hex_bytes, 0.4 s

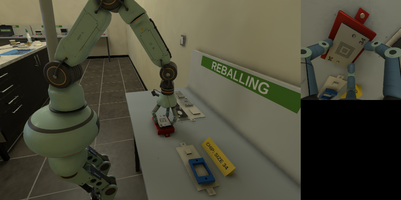R 81 446 619, 1 100 0, 97 -1 24, 67, tips 0 -49 147, 32 19 145, -32 20 146. Base. Camera 1352, 0 48 88, 100 -1 0

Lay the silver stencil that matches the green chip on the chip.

801800828800800800A348007D080780681E7FE7FD825800800800800
